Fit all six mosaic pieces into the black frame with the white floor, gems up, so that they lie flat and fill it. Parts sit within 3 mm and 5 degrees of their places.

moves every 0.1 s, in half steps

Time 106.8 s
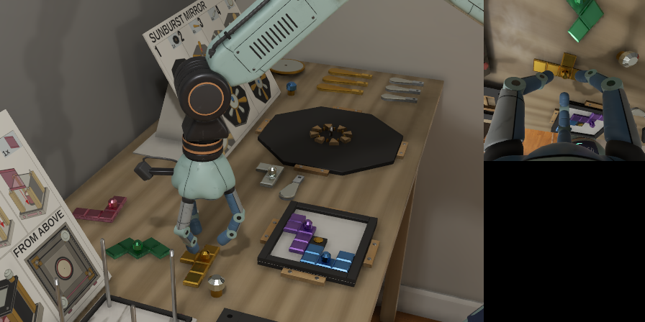C528 R488654470500600500554500584040t500472647i524514647m476514647e558542484

hold
hold
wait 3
R500512502t500506500i495497500m504498500
R500524502
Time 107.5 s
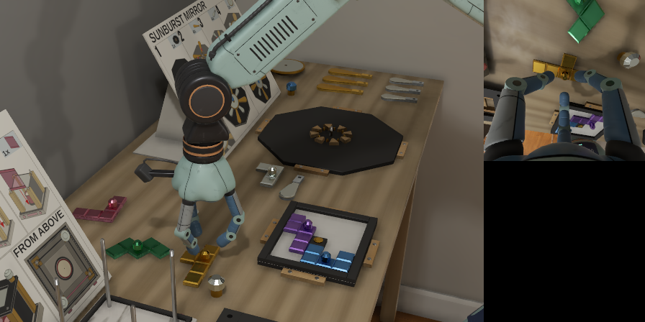C528 R488656471500600500554500584035t500475647i522513647m477513647e558543484

R500528502t500506500i495497500m504498500
R500528502t500506500i495497500m504497500
R500522502t500506500i495497500m504497500
R500512500t500506500i495497500m504497500
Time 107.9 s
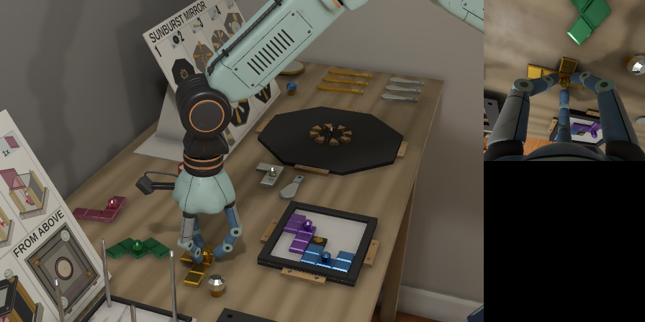C528 R488661471500600500554500584022t500483647i516509647m482510647e556546484

Rt500506500i495497500m504498500
Rt500506500i495497500m505498500
Rt500506500i495497500m505498500
Rt500501499i499499499m505497500
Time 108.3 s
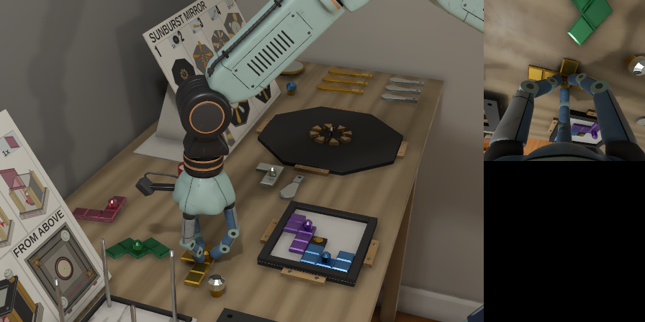C528 R488661471500600500554500584013t500488648i513507648m486508647e556546483

Rt500504498i495497497m503498498
Rt500508496i490494494m508495495
R500502500t500510495i488493494m509494494
hold
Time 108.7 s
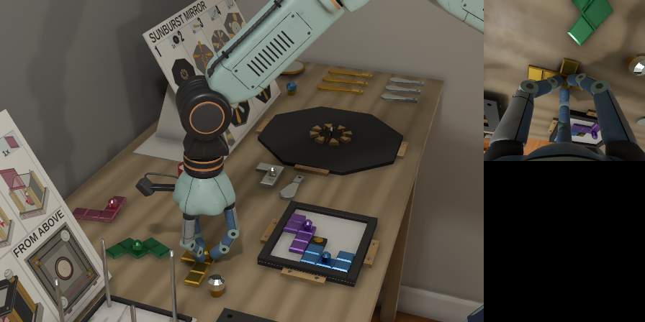C528 R488662471500600500554500584011t500489647i512507647m487508646e556546483

R500498500
R500486500t500508496
R502472500
R502456500
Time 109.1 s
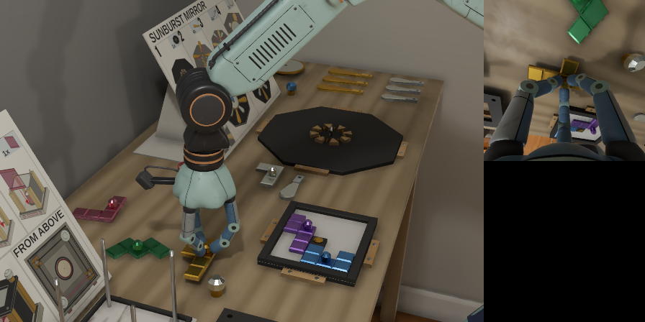C528 R488657471499600500554500584011t500489647i511507647m487508646e557544484

R504448501500498498500
R512454502500484498500
R521464503500468500500
R533472506500454500500
